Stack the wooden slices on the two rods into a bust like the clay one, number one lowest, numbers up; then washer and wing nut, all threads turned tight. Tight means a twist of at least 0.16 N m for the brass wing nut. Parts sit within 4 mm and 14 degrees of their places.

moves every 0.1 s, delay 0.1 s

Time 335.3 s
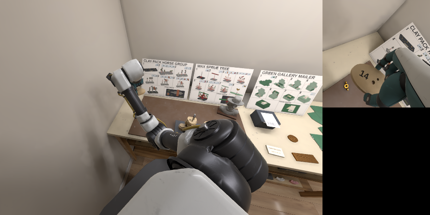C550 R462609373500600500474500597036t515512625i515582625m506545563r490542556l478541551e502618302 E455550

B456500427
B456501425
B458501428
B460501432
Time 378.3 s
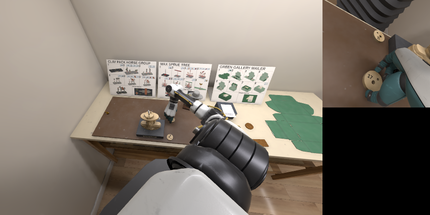C550 R519667361500600500463500407026t515519625i515576626m506544574r490540566l479539559e562606317 E455550

R500498500t501511498i502487498
R500491500t500512498i501486498m500500497r500500497
R498483500500501500500m500500497r500500497l501500498
R494477501500507500500m500500497l501501498
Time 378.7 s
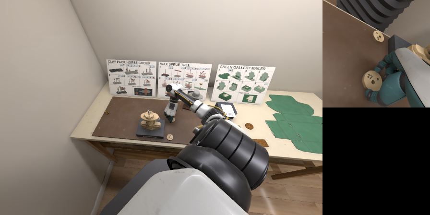C550 R519664362500600500462500407024t515520625i515574626m506544570r491540562l479539556e563605318 E455550

R490476502500513500500t501512498m500500497r500500497l501501498
R487478504500517500500m500500497r500500497l500500498
R486480504500519500500
R485482505500520500500m500500497r499501497l500500498
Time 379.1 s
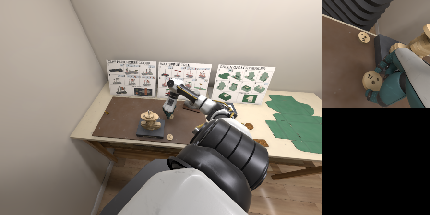C550 R514656363500600500443500418024t515520625i514574626m506544567r491540559l479540554e568598320 E455550

R485483505501520500500
R484485505501520501500
R484485505500520501500m500501498r500501499l500501499
R484485505500520501500
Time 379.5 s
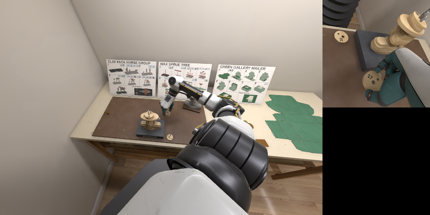C550 R509651365500600500425500434024t515519625i514574626m506544565r490541557l479540552e572594321 E455550

R484485505500519500500
R484486504500519500500r500501499l500501499
R484486505501520500500
R484486505501520500500
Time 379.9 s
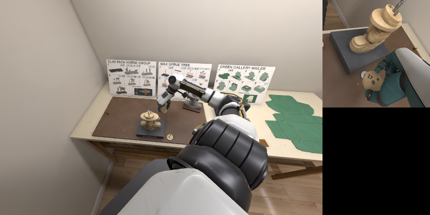C550 R503645368500600499410500456025t515520625i514574626m506545563r490542556l478542551e575589322 E455550

R483485505501520500500
R483486505500520501500
R483486505500520501500
R482485505500520500500
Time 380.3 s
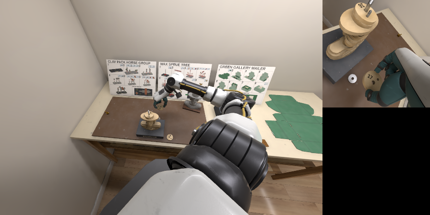C550 R496639370500600500401500486025t515520625i514574626m506545563r490542556l478542551e578584322 E455550

R480485505500519500500
R478483505501519500500
R477482505501520500500
R475479504501520500500
